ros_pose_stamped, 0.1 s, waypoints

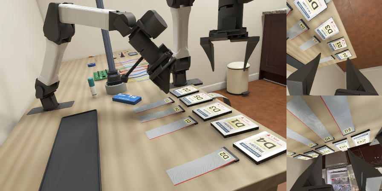R 272 189 866, 9 57 -81, -99 13 -2, 75. L 390 351 935, 24 -16 -96, 53 85 -1, 75. Camera 876 78 1104, -92 5 -39, 11 98 -15
right_pose: {position: {x: 0.2720, y: 0.1887, z: 0.8657}, orientation: {x: -0.629, y: 0.716, z: 0.194, w: 0.234}}
right_gripper: {position: 0.0750}
left_pose: {position: {x: 0.3903, y: 0.3509, z: 0.9350}, orientation: {x: 0.272, y: 0.951, z: -0.043, w: 0.139}}
left_gripper: {position: 0.0750}

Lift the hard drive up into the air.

right_pose: {position: {x: 0.2647, y: 0.2320, z: 0.8579}, orientation: {x: -0.665, y: 0.671, z: 0.225, w: 0.238}}
left_pose: {position: {x: 0.3905, y: 0.3507, z: 0.9345}, orientation: {x: 0.271, y: 0.952, z: -0.043, w: 0.138}}
